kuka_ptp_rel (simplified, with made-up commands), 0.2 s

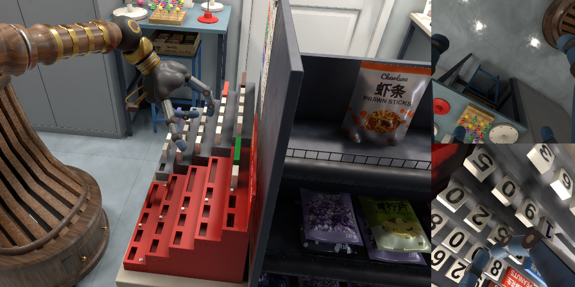R joints 29 79 -105 104 37 -67 -11, 776 2 137, 60 11 -80, -19 98 -1, 195, tips 0 -142 158, -10 0 160, 0 140 160, -45 0 179. L joints -9 100 80 117 -104 -94 -20, 426 615 403, 0 0 -100, 0 -100 0, 195, tips 0 110 179, 110 0 179, 0 -110 179, -110 0 179. Torso joints 382. Camera 1040 -727 665, -21 75 -62, 96 29 4

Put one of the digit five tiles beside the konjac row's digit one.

R: PTP_REL {A1 -0.51, A2 -1.13, A3 -1.00, A4 -1.64, A5 -1.27, A6 1.19, A7 0.21}
